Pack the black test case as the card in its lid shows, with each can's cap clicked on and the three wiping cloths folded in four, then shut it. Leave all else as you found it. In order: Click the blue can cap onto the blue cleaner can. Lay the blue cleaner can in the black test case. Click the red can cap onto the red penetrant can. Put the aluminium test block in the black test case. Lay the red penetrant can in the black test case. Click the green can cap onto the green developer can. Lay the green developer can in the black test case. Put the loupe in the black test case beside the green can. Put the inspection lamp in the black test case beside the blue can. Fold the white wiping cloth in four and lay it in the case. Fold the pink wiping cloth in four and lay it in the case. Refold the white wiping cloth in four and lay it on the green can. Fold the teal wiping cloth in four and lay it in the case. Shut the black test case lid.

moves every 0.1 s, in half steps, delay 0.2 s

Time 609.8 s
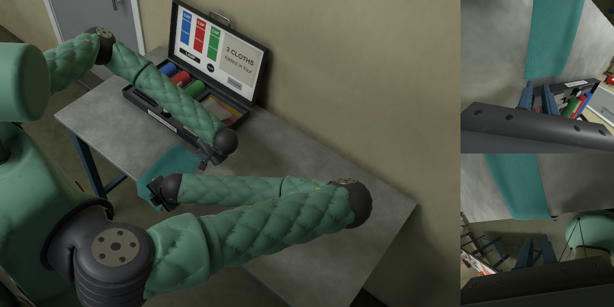C552 R448813441458584534565554447018e575713378 L484813488461584538436446554018e402720521

hold
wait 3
R500498497500500500528 L497496497500498500540
R503496494 L494494497500496497540
R509492492499500499500 L489490497497492491540
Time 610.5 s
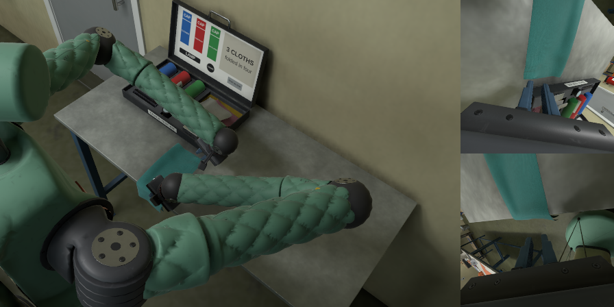C552 R448813441458584534565554447018e575713378 L484813488461584538435446553018e401720521

R517486489496498496500 L482484498493488487535
R524482488496498493500 L476480498491484484500
R529478487495498491500e510436510 L470476498491480481500
R533476483495498491500e508428512 L469474496488478478500
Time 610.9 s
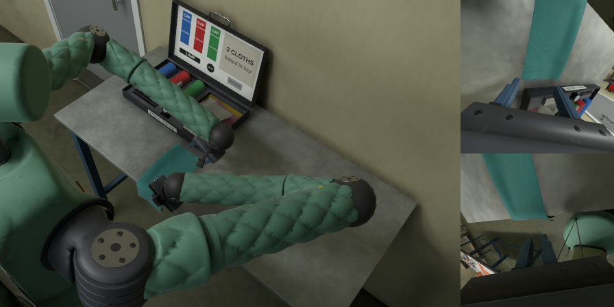C552 R452811439460586532567552446035e576708378 L481811488465588531427453550072e393720523

R536474483493496490500e508428509 L469472496487476477500
R537476481493496490500e508432503 L469472496487476477500
R537474481493496490500e512444492 L469472496488476476500
R537474481493498490500e515468475 L469472496488476476500
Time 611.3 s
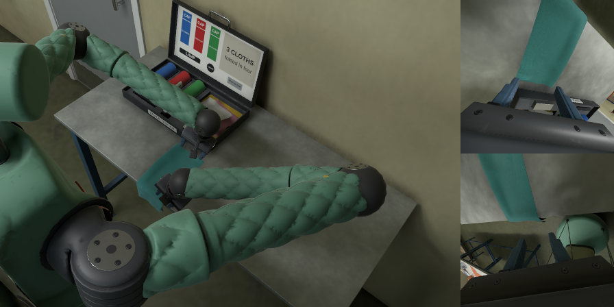C552 R459806436465590528571545446046e579695378 L475806487476595518413471539072e376720526

R537476481495498491500e515482466 L469476493487476477500
R537476481495496491500e518480464 L471478492488476478500
R539476480493496490500e512476472 L466482491488474478500
R539476480493498490500e514474471 L465484492491474479500
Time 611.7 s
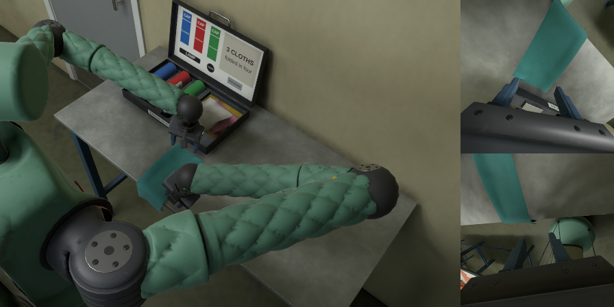C552 R468801432471593523575537446046e582691370 L468801487491599506404490525072e358720527

R540476481493498490500e514482465 L461488493496472479500
R540478481495496491500e512478466 L458490490503470483500
R542482480495498491500e511470473 L455496487505468485500
R542482480496498493500 L457500486506468486500
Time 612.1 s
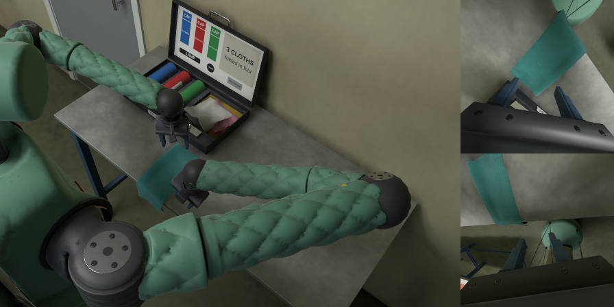C552 R476797429477596518579530446046e585686362 L460798485505600503400505504072e340720525

R542484480496500493500e514486459 L454502486508468485500
R543484481497502494500e516504444 L452504484508468485500
R542488480496502496500e514502448 L454506486505468485500
R544488480496502496500e510484461 L451504486505468485500
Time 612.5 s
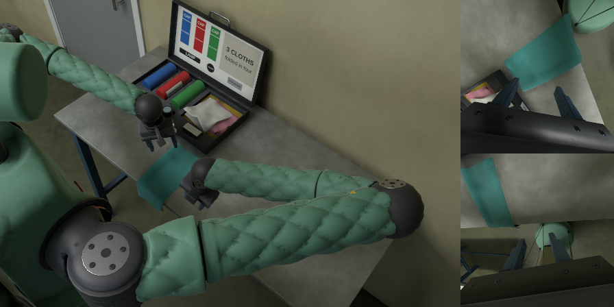C552 R485794425481597515580524445046e588684353 L450799483515598510403516482072e327722521

R544490480e510478463 L451506486506468486500
R543490481497502497500 L451506486506468486500
R544492480496502496500 L451506486508468485500
R543492481 L451504486508468485500
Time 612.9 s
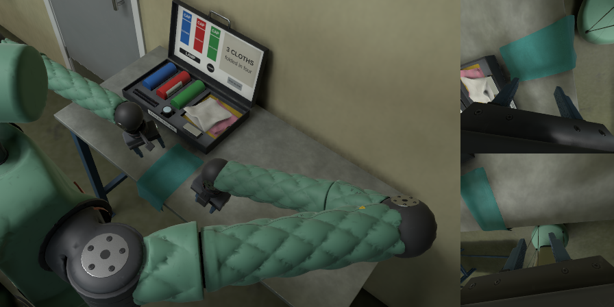C552 R494791422484598513580521443046e590680344 L440801480522596518413528460072e313723516

R544492480496500496500 L452506484506468486500
R546490479496502496500e507518444 L455506485506468486500
R543490481496502496500 L459510483506468486500
R544492480497502497500 L465512481508470485500
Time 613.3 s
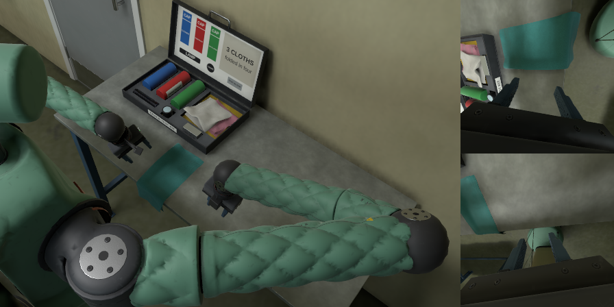C552 R504790418487599511580517442046e591679333 L430802478527592528428539443072e302724511

R546490482499502496500 L472518479510476482500
R544492480497502494500e503504456 L477520478515482481500
R543490481496502496500e503514453 L485524476522490479500
R543490481496502496500e500510456 L494528473526496478500e499530487
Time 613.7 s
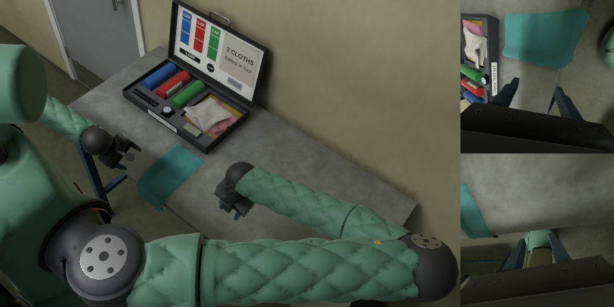C552 R513788414490599509579514441046e592679322 L424806474533586540445551434072e296728506

R544492480e498500463 L501532469529500478500e506552478
R544490483497500497500 L507530469529500478500e509562472
R544492480496502496500 L508536465530500477500e514572471
R542488483496502496500 L509532466530502477500
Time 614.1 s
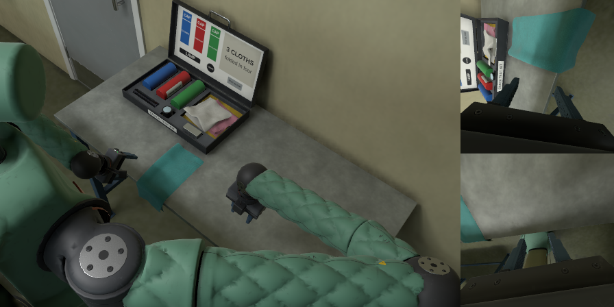C552 R522787411492599506579510440046e592679312 L424813468544570556456571445072e296739500

R543490481496502496500 L509534466529502478500
R543490481496502496500 L508534465528500477500
R543490481497502494500 L510532463528500477500
R543492481 L508532465529500478500
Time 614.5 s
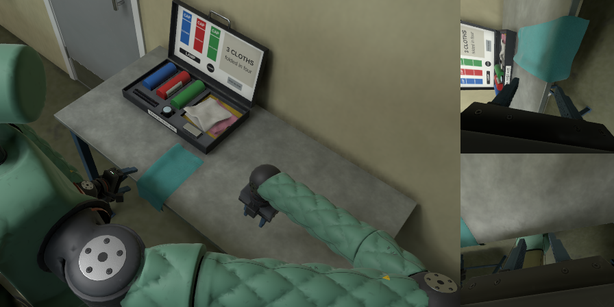C552 R532785407495600504578506438046e591678305 L426820462555549568469587462072e299752493

R543490481497502497500 L508534465530500477500e532562470
R543490481496502496500 L507532463529500475500
R539490486496502496500 L507528466526500478500
R532492487e495516477 L504524472522500482500
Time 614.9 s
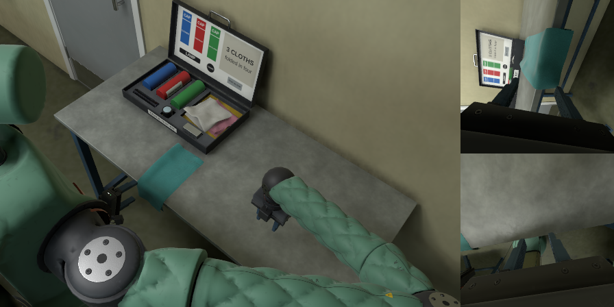C552 R541783403497600502578503437046e590677297 L428828454561524576485597482072e305765486

R523492489497500497500e498518480 L502518479516500488500
R514494492e499510493 L500512483512500492500
R506494497e501498504 L499504490506500495500
hold
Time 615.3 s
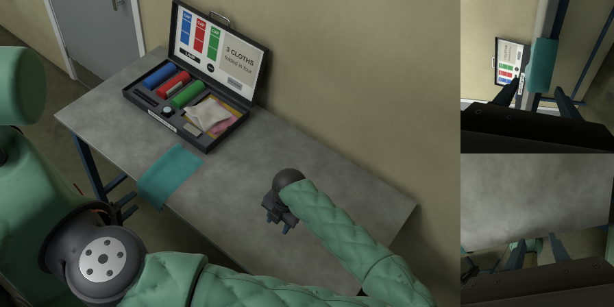C552 R547782401499600500578501437046e589679292 L429832449562508578495600494072e309773481

hold
R497498500
hold
hold
